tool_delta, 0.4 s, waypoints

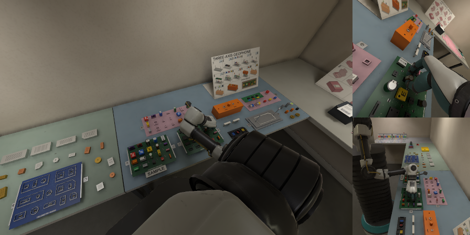R 179 691 465, 3 100 2, 93 -4 37, 10, tips 16 32 124, 24 57 126, 7 58 125, -10 43 56, -22 42 51. Base. Head -41 52. Camera 737, 0 78 62, 100 0 0

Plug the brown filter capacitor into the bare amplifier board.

R498500511500499500490t503524491i498488496m499488495r500499500l500500500 B500500500
